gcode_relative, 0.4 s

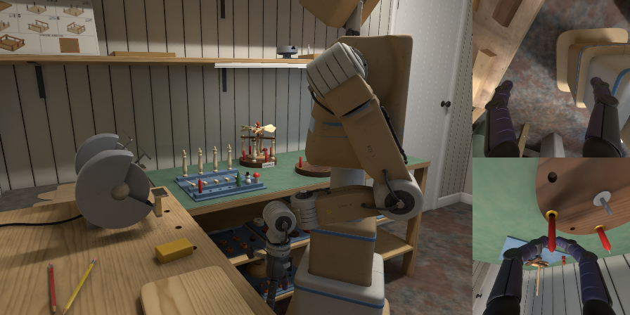R 126 -731 877, 11 -48 -87, 98 19 2, 8, tips 0 -11 146, 0 13 146. L 129 290 705, 0 0 -100, 0 -100 0, 126, tips 0 75 146, 0 -74 147. Base. Camera -58 967 1263, 39 -89 -24, -92 -40 -1

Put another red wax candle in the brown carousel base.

T1 G91 G1 X0.0 Y-0.3 Z-5.6 A0.3 B-0.4 C0.0 S0.0
T1 M100 (thumb) 0.0 1.1 0.0
T1 M100 (index) 0.0 -1.4 -0.2
